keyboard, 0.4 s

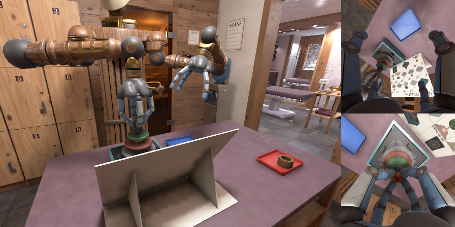R -138 243 618, 0 100 -1, -92 -1 -40, 26, tips 0 -24 178, 22 -3 178, 4 22 178, -23 2 178. L 100 151 796, -30 94 -17, 82 34 45, 195, tips 0 110 179, 110 0 179, 0 -110 179, -110 0 178. Base. Camera 469, 0 32 95, 100 -1 0

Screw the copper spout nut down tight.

R> r11 w1 q1 z32 thumb 0 -17 1 index 19 2 1 middle -3 18 1 ring -18 -2 1
